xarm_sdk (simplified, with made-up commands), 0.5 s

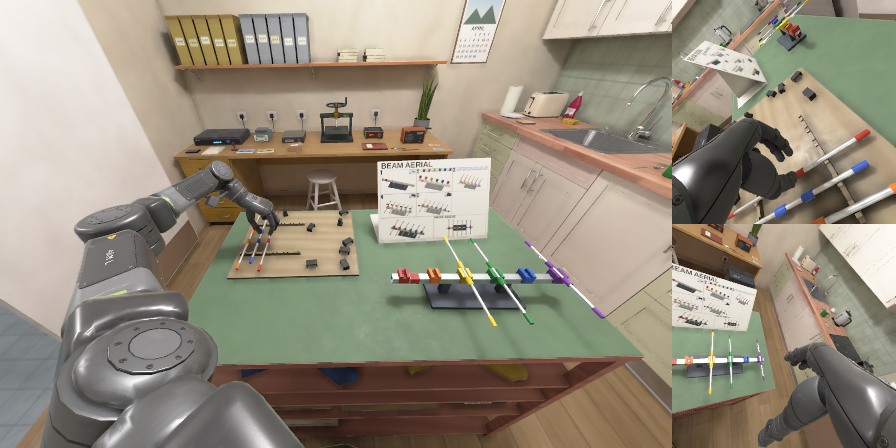R 444 -129 520, 0 0 -100, 100 0 0, 96, tips 15 -12 123, 21 106 124, 4 106 125, -13 107 122, -28 104 102. L 386 619 79, 0 -1 -100, -63 77 0, 20, tips 15 -29 125, 24 -64 125, 6 -64 125, -10 -40 67, -22 -39 60. Base. Head 38 36. Camera 74 57 556, 62 50 -61, 62 -79 -2
right.set_servo_cartesian([443.9, -129.0, 519.6, 179.9, 0.1, 90.0])
right.set_gripper_position(850)
right.move_thumb(15.0, -12.0, 123.1)
right.move_index(21.1, 105.6, 124.2)
right.move_middle(3.9, 106.3, 125.3)
right.move_ring(-12.5, 106.7, 121.6)
right.move_little(-28.2, 104.4, 102.2)
left.set_servo_cartesian([386.2, 618.6, 79.3, -179.8, -0.3, -140.7])
left.set_gripper_position(181)
left.move_thumb(15.1, -28.9, 124.7)
left.move_index(24.1, -64.4, 125.4)
left.move_middle(6.5, -64.4, 125.2)
left.move_ring(-10.1, -40.0, 66.6)
left.move_little(-21.7, -39.1, 59.8)
base.move(0.0, 0.0, 0.0)
head.move(38.1, 36.1)

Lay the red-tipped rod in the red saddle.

right.set_servo_cartesian([443.8, -129.3, 519.7, 179.9, 0.1, 90.1])
left.set_servo_cartesian([385.0, 622.4, 64.7, -180.1, -0.2, -140.7])
left.set_gripper_position(182)
left.move_thumb(15.2, -28.7, 124.7)
left.move_middle(6.5, -64.4, 125.3)
left.move_ring(-10.2, -40.0, 66.8)
left.move_little(-21.4, -39.1, 59.9)
base.move(0.1, -0.1, 0.0)
